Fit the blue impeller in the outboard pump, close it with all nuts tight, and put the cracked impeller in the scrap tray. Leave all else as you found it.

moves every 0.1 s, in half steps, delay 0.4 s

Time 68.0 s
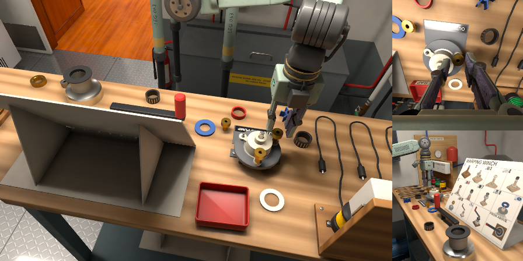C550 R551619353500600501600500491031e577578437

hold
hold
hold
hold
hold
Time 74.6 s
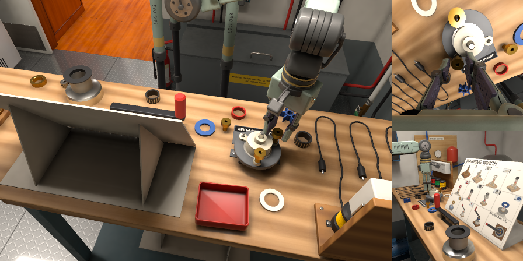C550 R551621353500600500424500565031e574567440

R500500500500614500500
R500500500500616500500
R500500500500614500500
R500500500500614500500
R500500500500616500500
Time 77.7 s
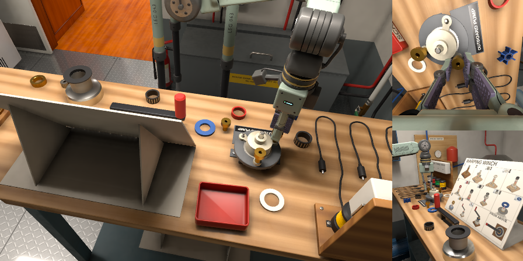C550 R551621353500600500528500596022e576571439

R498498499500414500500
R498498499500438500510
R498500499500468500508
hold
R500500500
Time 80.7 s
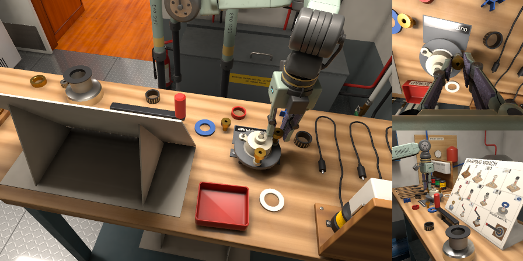C550 R551621353500600500599500515023e577578437

R500498500500388500500
R500498500500390500500
R500498500500392500500
R500498500500394500500
R500498500500394500500e497494501
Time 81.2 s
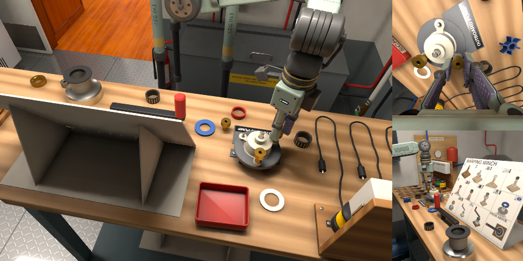C550 R551621353500600500554500584022e576573439

R500498500500394500500
R500498500500414500500
R498498499500438500510e500498500
R498498499500466500507
hold
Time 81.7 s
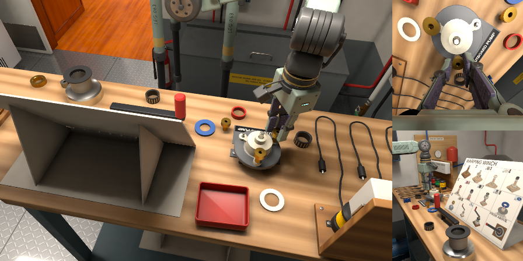C550 R551621353500600500454500589022e574568440

hold
R500500500500508500500
R502500501500546500500
R500500500500586500500
R500500500500610500500
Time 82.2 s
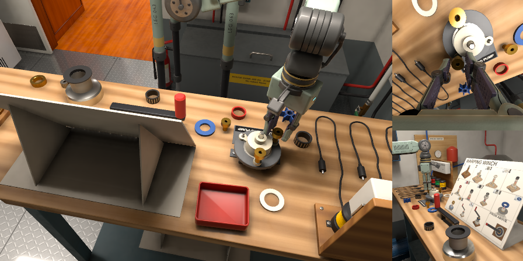C550 R551621353500600500424500565030e574567440

R500502500500614500500
R500502500500614500500
R500500500500614500500
R500500500500616500500
R500500500501616498500e502516492
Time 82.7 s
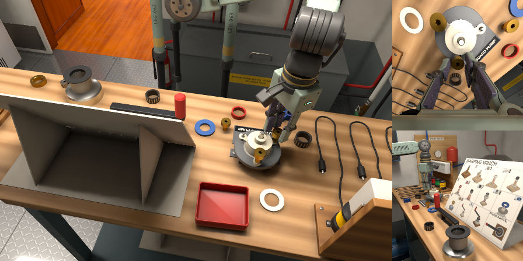C550 R551621353500600499474501597030e576573439

R500500500501614498500e498494499
R500500500500616500500
R500500500500616500500
R498500499500610500500
R500500500500582500500
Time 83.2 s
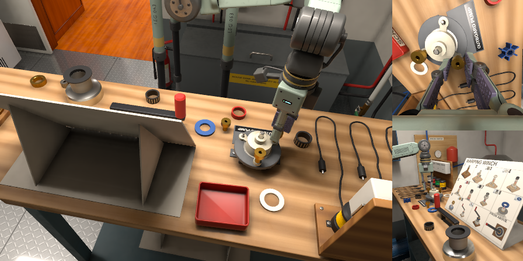C550 R551621353500600500560500580030e577578438

R500500500500544500500
R502500501500518500500
hold
R500500500
hold
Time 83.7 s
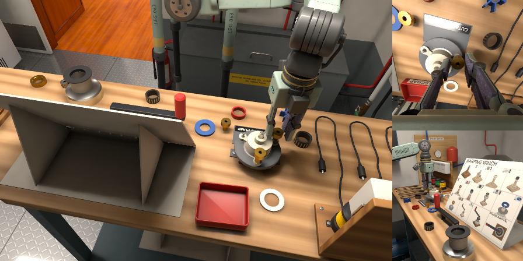C550 R551621353500600500600500500030e578580437

R500500500501500498470
hold
R500500500500498500500
R502500501500492500500
R502500501500482500500
R502500501501450498500
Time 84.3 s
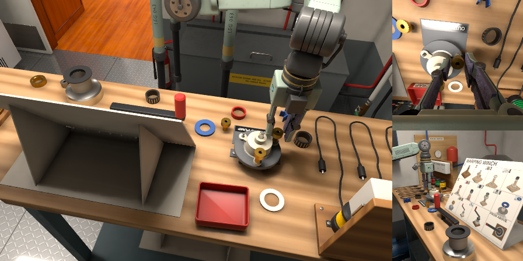C550 R551621353500600500600500491026e577581436

R502500501500416500500e496476505
R502500501500394500500
R502500501500392500500
R502500501500392500500
R502500501500390500500
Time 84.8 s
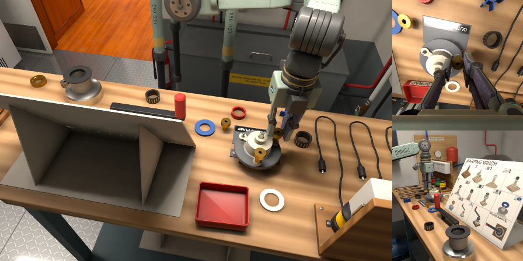C550 R551621353500600500599500515023e577578437

R500500500502388501500
R500500500502390501500
R500500500500392500500
R500500500500390500500
R500500500500392500500e494482504
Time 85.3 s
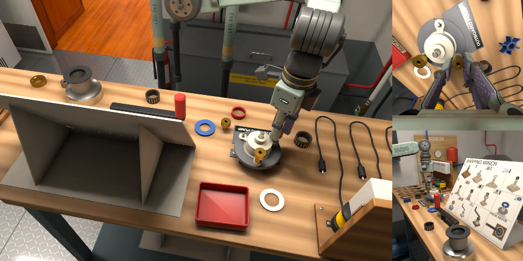C550 R551621353500600500545500589022e576572438

R500500500500396500500e497496501
R500500500500414500500
R500500500500440500510
R498500499500466500508
hold
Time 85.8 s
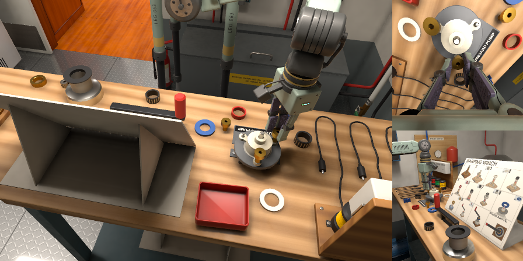C550 R551621353499600500462500593022e575568440

hold
hold
hold
R500500500
hold
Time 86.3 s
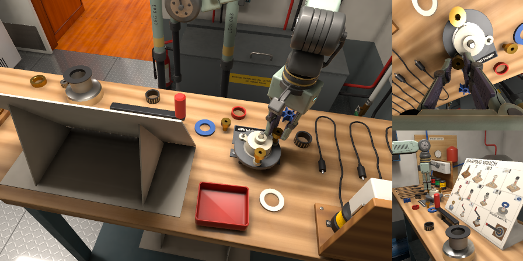C550 R551621353500600500424500565022e574566440

R502500501500508500500
R500500500500544500500
R500500500500586500500
R500500500500612500500
R500500500500614500500
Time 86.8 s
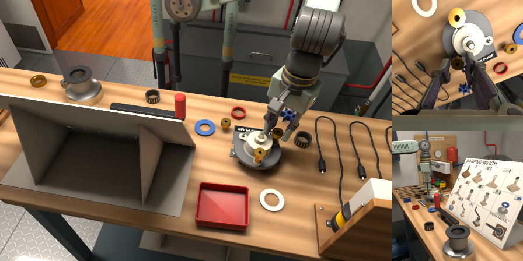C550 R551621353500600500425500566031e574567440

R500500500500616500500
R500502500501612498500
R500502500501614498500
R498500499500616500500
R498500499500614500500e501502498
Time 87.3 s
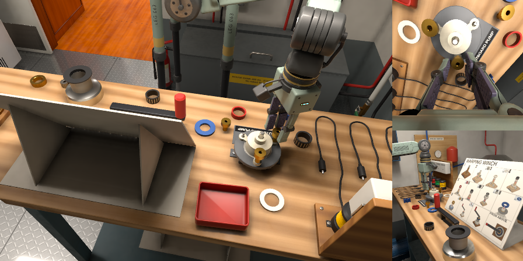C550 R551621353499600500495500600031e576574439

R500500500500614500500e497488501
R500500500501614498500
R500500500500608500500
R500500500500580500500
R502500501500546500470
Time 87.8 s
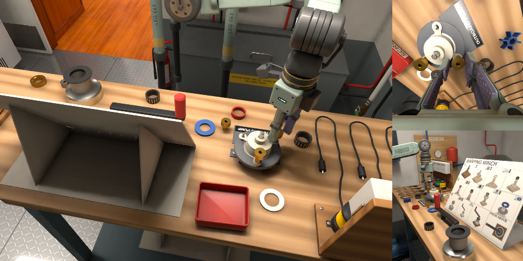C550 R551621353500600500582500557031e577576437

hold
hold
R500500500500492500500
R500500500500482500500
R500500500500448500500
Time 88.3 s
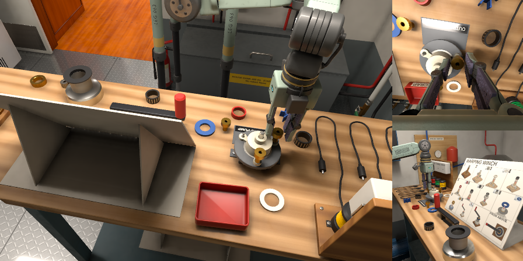C550 R551621353500600500600500493031e577579437

R500500500500416500500
R500500500500396500500
R500500500500392500500
R500500500500390500500
R500500500500394500500e492470506
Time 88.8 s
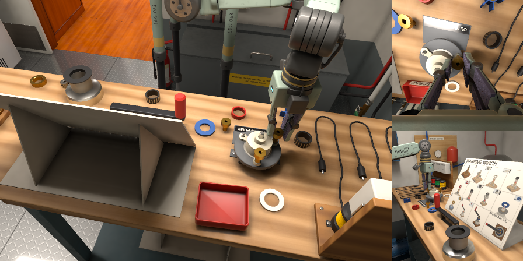C550 R551621353500600500599500516023e577578437

R500500500500392500500
R500500500500392500500
R500500500500394500500
R500500500500392500500
R500500500500392500500e499496502
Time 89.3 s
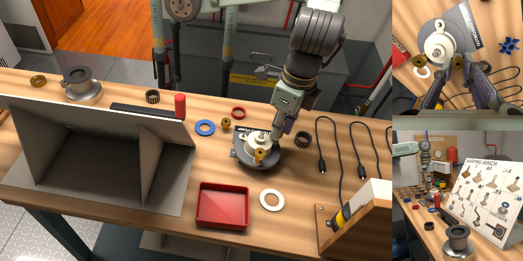C550 R551621353500600500545500589022e575571439

R500500500500396500500
R498500499499416502500
R498500499499438502510e501500503
R498500499500466500508
hold
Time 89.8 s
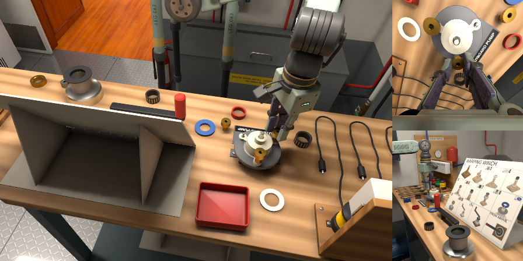C550 R551621353500600500454500589022e574567440

hold
R502500501500508500500
R502500501500546500500
R500500500500586500500
R498500499500610500500
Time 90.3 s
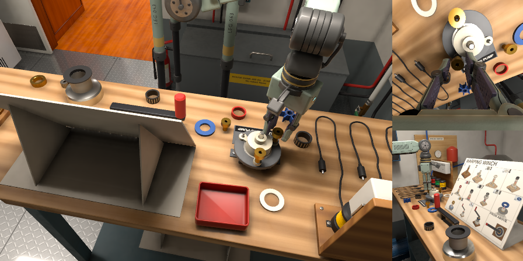C550 R551621353500600500424500565031e574567440

R500500500500614500500
R500500500500614500500
R500500500500618500500
R500500500502618501500
R500500500500616500500
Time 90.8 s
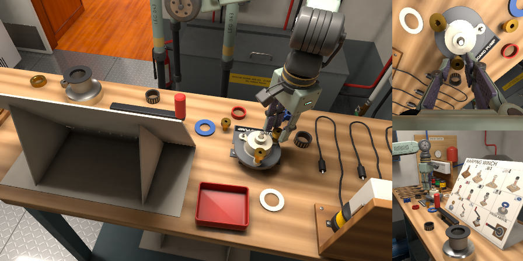C550 R551621353500600500473500596031e576572439

R500500500500616500500e498496499
R500500500501614498500
R500500500501616498500
R498502499500610500500
R500502500500580500500
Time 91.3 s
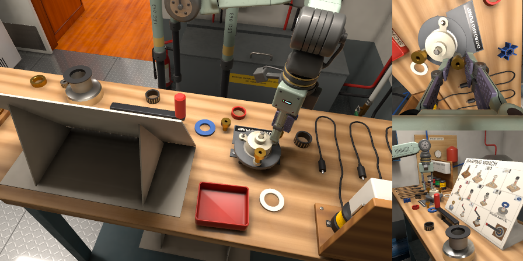C550 R551621353499600500561500579031e577578437

R500500500500546500500
R500498500500520500500
hold
hold
hold
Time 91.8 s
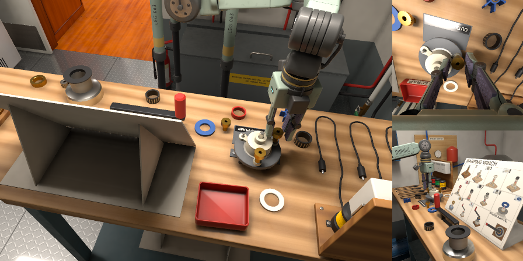C550 R551621353500600500600500496031e577580436

R500502500500498500470
R500502500500496500500
R500500500500492500500
R502500501500482500500
R500500500500450500500
R500500500500416500500
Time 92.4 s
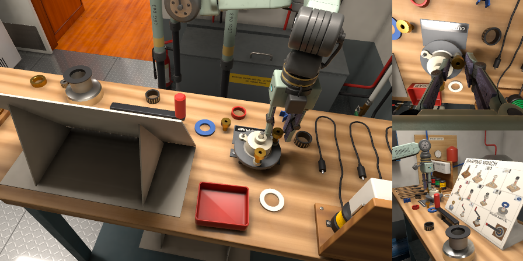C550 R551621352500600500600500492031e577580436

R500498500500396500500e496472507
R500498500500392500500
R500498500500390500500
R500498500500392500500
R499498502500392500500
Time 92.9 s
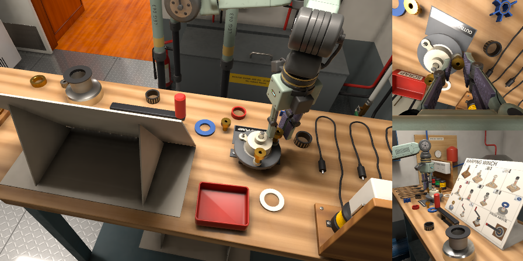C550 R551621353500600500591500542023e577577437

R499498502500392500500
R499498502500394500500
R499498502500392500500
R497498501500390500500e497490503
R497498501500396500500
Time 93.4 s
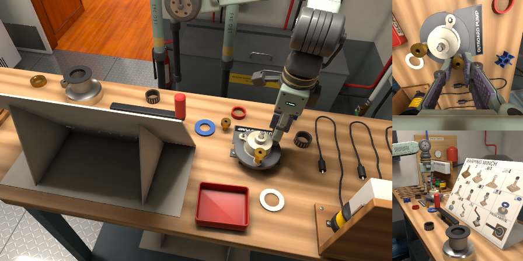C550 R551621353500600500518500598022e575571439

R498498499500416500500
R498498499500438500510
R498498499500468500508
hold
hold
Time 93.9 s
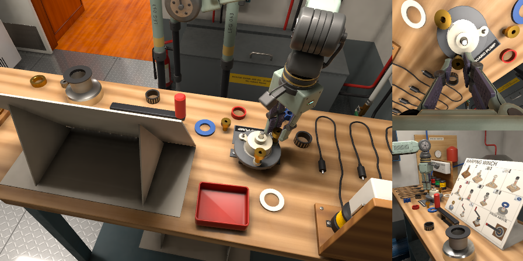C550 R551621353500600500435500576022e574567440

R500500500500508500500
R500500500500544500500
R500500500500586500500
R500502500500612500500
R500500500500616500500
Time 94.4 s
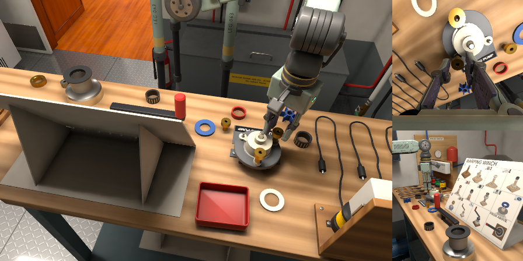C550 R551621353500600500426500567031e574565440

R500500500500614500500
R500500500500614500500
R502502501500612500500
R500502500500616500500
R500500500500616500500e501508496
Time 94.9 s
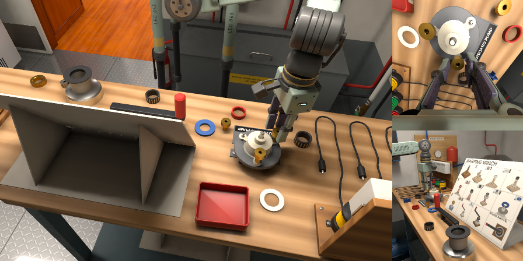C550 R551621353500600500505500600031e576573438

R500500500500614500500e498494499
R502500501501618498500
R500500500500610500500
R498500499500580500500
R500500500500544500470
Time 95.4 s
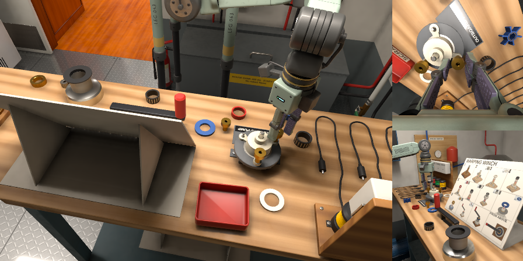C550 R551621353500600500587500550031e577577438

R500500500500518500500
hold
R500500500500494500500
R502500501500480500500
R502500501500448500500
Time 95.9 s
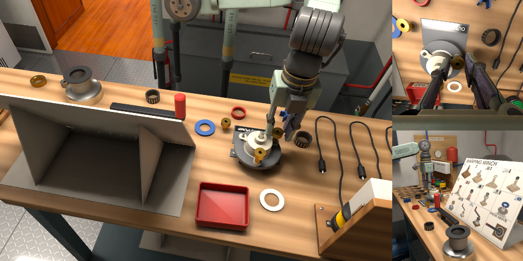C550 R551621353500600500600500492025e577579437

R502500501501414498500
R502500501501394498500
R502500501500390500500e493468508
R502500501500390500500
R501500503500390500500
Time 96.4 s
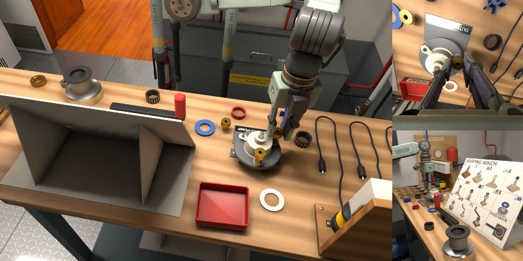C550 R551621353500600500597500524022e577578437

R501500503502392501500
R501500503502390501500
R499500502500392500500
R499500502500390500500e496486505
R499500502502390501500e500500500
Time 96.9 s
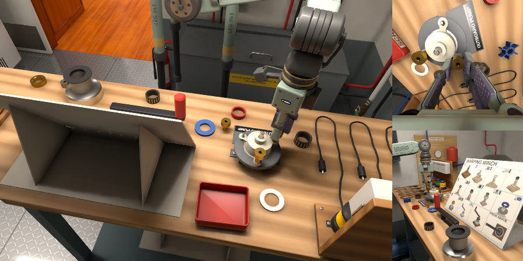C550 R551621353500600500536500593022e575571439

R499500502502396501500
R499500502500416500500
R499500502500438500510e499496502
R499500502502468501508
R500500500502488501500
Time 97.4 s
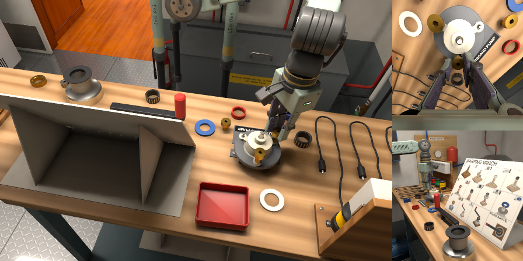C550 R551621353500600500446500584022e574567440

hold
R500500500500508500500
R500500500500546500500
R500500500500586500500
R500500500500610500500
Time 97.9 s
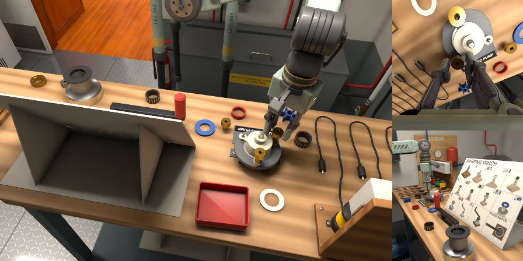C550 R551621353499600500424499565031e574567440

R500500500500616500500
R500500500500618500500
R500500500500616500500
R498502499500612500500
R498500499500614500500
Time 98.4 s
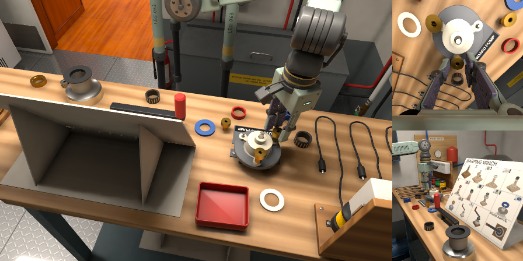C550 R551621353500600500474500596031e576571439

R498500499500616500500e499498497
R502500501500616500500
R502500501500616500500e500502500
R500502500500610500500
R500500500500578500500
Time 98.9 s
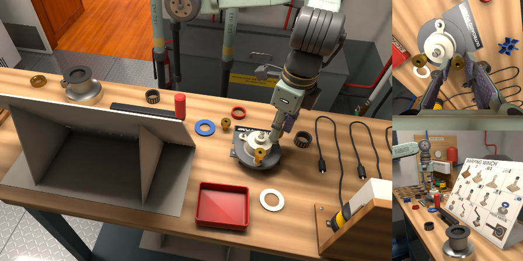C550 R551621353500600500575500566031e577578437

R500500500500548500500
R500500500500520500500
hold
hold
hold
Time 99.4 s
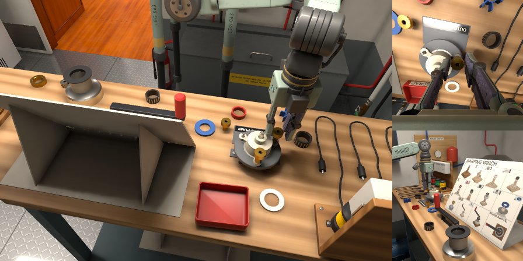C550 R551621353500600500600500494031e577580437

R500500500500498500470
R500500500500496500500
R500500500500492500500
R500500500500482500500
R503498499500450500500
R503498499500416500500
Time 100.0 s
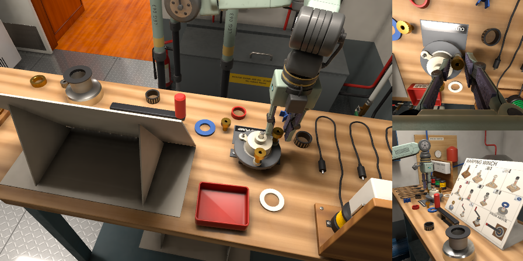C550 R551621353500600500600500492027e577580437

R503498499500394500500
R502498501500392500500
R502498501501392498500
R502498501501392498500
R502498501500390500500
